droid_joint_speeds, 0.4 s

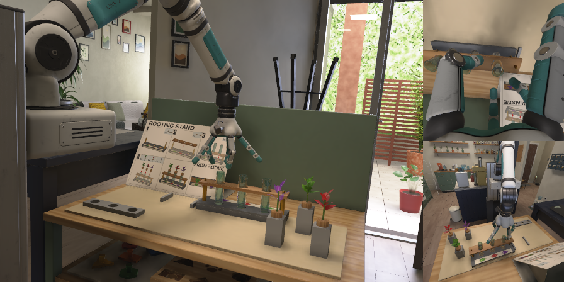R joints 10 46 88 -1 46 -59, 651 -103 1040, -1 -1 -100, 64 77 -1, 69, tips 0 -42 146, 111 -36 131, 25 34 147, -25 34 146, -113 -36 129. Torso joints 862. Base. Camera -370 -660 1282, 85 51 -15, 52 -85 6

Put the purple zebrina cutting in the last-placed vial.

[0.33, -0.26, 0.21, 0.00, 0.03, -0.37, 0.57, 0.000, 0.000, 0.000, 0.000, 0.000, 0.000, 0.000, 0.000, 0.000, 0.000, 0.000, 0.000, 0.000, 0.000, 0.000, 0.000, 0.000, 0.000, 0.000]
